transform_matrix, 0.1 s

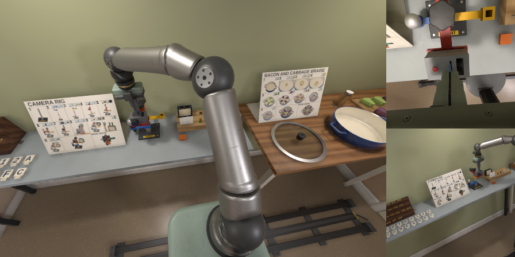R 542 311 276, 0 0 -100, -2 -100 0, 1. Base. Camera 8 137 720, 64 -11 -76, -17 -99 0
matrix: 1.000 -0.015 0.004 0.542 -0.015 -1.000 0.003 0.311 0.004 -0.003 -1.000 0.276; gripper: 0.001
base: 0.000 0.000 0.000

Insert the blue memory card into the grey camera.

matrix: 1.000 -0.015 0.013 0.543 -0.015 -1.000 0.001 0.310 0.013 -0.001 -1.000 0.270; gripper: 0.000
